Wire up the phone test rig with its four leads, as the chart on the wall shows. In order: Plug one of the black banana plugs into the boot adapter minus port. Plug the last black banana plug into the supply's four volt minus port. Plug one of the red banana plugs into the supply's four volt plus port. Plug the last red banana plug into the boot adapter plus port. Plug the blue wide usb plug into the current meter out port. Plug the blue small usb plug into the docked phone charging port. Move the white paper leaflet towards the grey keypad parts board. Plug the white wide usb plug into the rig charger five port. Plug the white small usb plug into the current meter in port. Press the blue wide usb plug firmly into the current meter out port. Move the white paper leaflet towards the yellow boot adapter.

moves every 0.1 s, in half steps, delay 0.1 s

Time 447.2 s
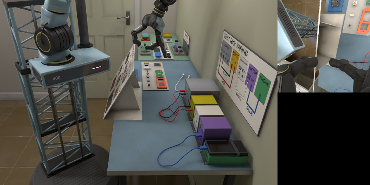C530 R509599542463593502593537507027t500474657i530624657m500524660r470625657e448467504

R572540567515472461500t500505500m500496500
R569546563513472461500m500496500
R565554560513472459500t500504500m500496500
R563558558511472459500m500496500e532514504
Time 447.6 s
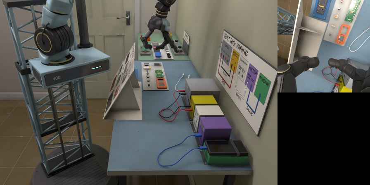C530 R524607555485599506595513528020t500477657i530624657m500521660r470625657e453470505

R561558558509472459500t500503500m500496500e537516509
R563560558507472459500t500503500m500496500
R563560560505472460500t500504500m500496500
R563562562502470464500t500504500m500496500
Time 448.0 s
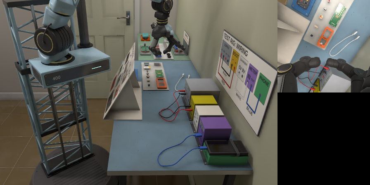C530 R538618566510599511588486546013t500480658i530624657m500516660r470625657e461473507

R565564562498468469500t500504500
R569566565495468477500t500501499i500499501m500498499r500499501
R569566565494468485500t500500499i500501500m500500501r500499500
R571566565493468495500t500503500m500497501
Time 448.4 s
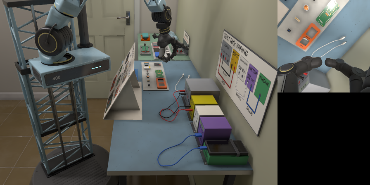C530 R552631579526595514572471563005t500484658i530624657m500513659r470625657e473480518

R571566561490468503500t500504501m500496501r500501499e587578543
R573568563489466509500m500495500e584584553
R570566567488466513500t500505500m500496500e581588560
R569566563490466515500t500500499m500499499e577594560
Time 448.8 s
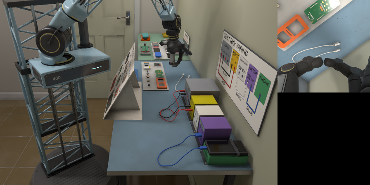C530 R566644591522597514556476580000t500487658i530624658m500509660r470621660e491495526

R569564559492468515500t500502499i500499500m500496498r500501499e568596567
R560558556494470513500i500497503r500498502e557592561
R545542544495476511500t500502499i500496504r500496503e543578543
R529526526497486506500i500497502r500496503
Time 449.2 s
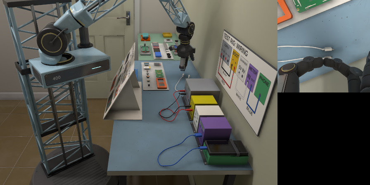C530 R579657604507599511538487592000t500488658i530621661m500508660r470622660e506515538

R513510510500494502500i500497502
Rr500501499
Ri500502498r500503498
R500500500i500504497
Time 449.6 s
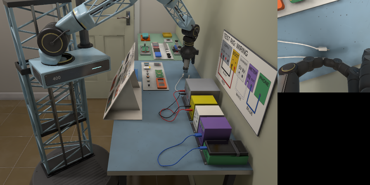C530 R583661607503599510532490594000t500488658i530613667m500508660r470613666e510522541

R500502500
R500516500500502500500r500501499
R502534500
R502544500500502500500
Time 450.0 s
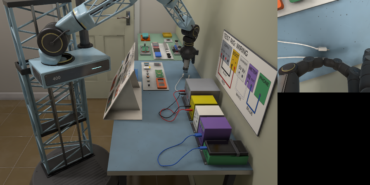C530 R583661607503599510532489594000t500488658i530614666m500508660r470617664e510522541

R502540500500502498500r500498501
R494528501t500501499
R488520503m500498499r500497502
R483510506r500496503
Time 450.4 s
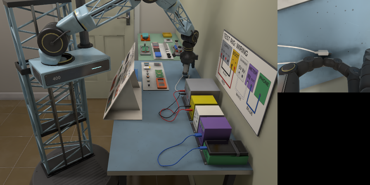C530 R583670607504599510534489594000t500488658i530615665m500508660r470614665e512527543

R479502508
R475498509
R473498509
R477496507t500498499i500504497m500502499r500503498
